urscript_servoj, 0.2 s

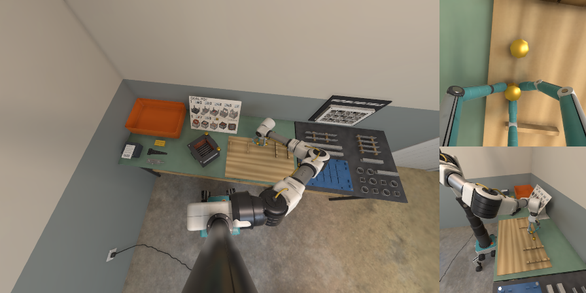R joints 63 58 -92 96 72 -68 -105, 533 -369 818, 0 0 -100, -84 54 1, 25, tips 0 -19 199, 17 9 199, -16 10 199. Torso joints 474. Base. Camera 36 -14 1974, 39 -2 -92, -7 -100 -1
servoj([1.1053, 1.0125, -1.6060, 1.6819, 1.2580, -1.1786, -1.8390])
rq_move(218)
set_thumb([0.000, -0.019, 0.199])
set_index([0.017, 0.009, 0.199])
set_middle([-0.016, 0.010, 0.199])
set_torso([0.474])
set_base([0.000, 0.000, 0.0000])

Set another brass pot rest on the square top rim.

servoj([1.1208, 1.0278, -1.5975, 1.7116, 1.2653, -1.2025, -1.8313])
rq_move(240)
set_thumb([0.000, -0.011, 0.197])
set_index([0.005, 0.002, 0.195])
set_middle([-0.006, 0.004, 0.196])
set_base([0.000, 0.000, -0.0003])
